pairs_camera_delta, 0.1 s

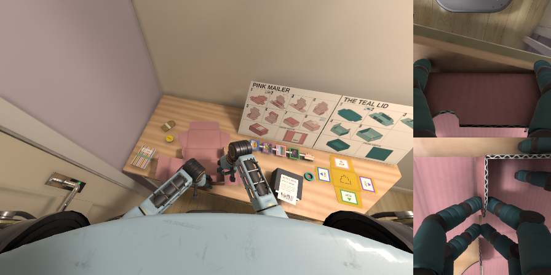R 88 157 743, -16 51 85, -99 -9 -13, 0, tips 20 -6 130, 19 9 132, -19 4 131, -19 -8 131. L -45 228 749, 0 49 87, -100 -1 1, 112, tips 18 66 131, 19 -66 131, -19 -66 131, -19 68 131. Base. Head 0 60. Camera 775, 0 -50 -86

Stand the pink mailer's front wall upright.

R: position x=+0 y=-1 z=+0 rotation rx=+0.9 ry=+0.1 rz=+0.1 grip=+5 thumb thumb_x=+0 thumb_y=-5 thumb_z=+0 index index_x=+0 index_y=+4 index_z=-1 middle middle_x=+0 middle_y=+5 middle_z=-1 ring ring_x=+0 ring_y=-5 ring_z=-1 | L: position x=-1 y=+5 z=+8 rotation rx=-1.1 ry=-0.3 rz=+0.1 grip=-1 thumb thumb_x=+0 thumb_y=+0 thumb_z=+0 index index_x=+0 index_y=-1 index_z=-1 middle middle_x=+0 middle_y=+1 middle_z=+1 ring ring_x=+0 ring_y=-5 ring_z=+2 | base forward=+0 left=+0 turn_left=+0.0
